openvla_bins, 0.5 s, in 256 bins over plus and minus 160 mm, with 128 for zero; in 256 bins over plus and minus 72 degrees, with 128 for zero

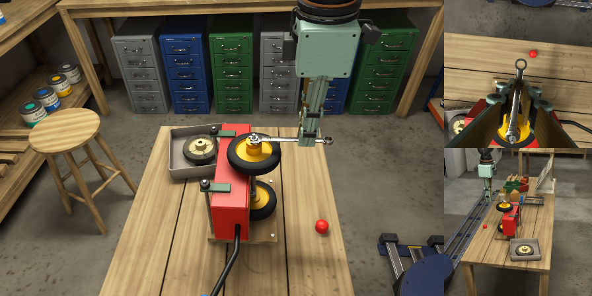R 172 -30 627, 7 71 70, -13 70 -70, 12. Base. Camera 1453, -7 -73 -69

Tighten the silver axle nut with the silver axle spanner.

119 149 108 130 154 153 1 128 128 128
